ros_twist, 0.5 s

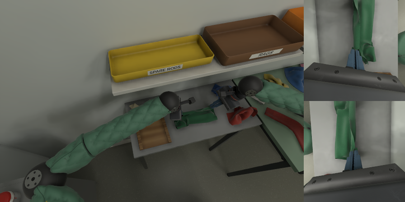R 725 -178 68, 15 41 -90, 94 21 25, 2. L 726 9 66, 14 -40 -90, -95 22 -24, 2. Base. Camera 417 211 748, 52 -9 -85, -21 -98 -3

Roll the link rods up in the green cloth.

right_twist: {linear: {x: -0.021, y: 0.003, z: 0.003}, angular: {x: -0.09, y: -0.25, z: 0.56}}
right_gripper: {position: 0.000}
left_twist: {linear: {x: -0.023, y: -0.003, z: 0.002}, angular: {x: 0.09, y: -0.24, z: -0.54}}
left_gripper: {position: 0.000}
cmd_vel: {linear: {x: 0.000, y: 0.000}, angular: {z: 0.000}}
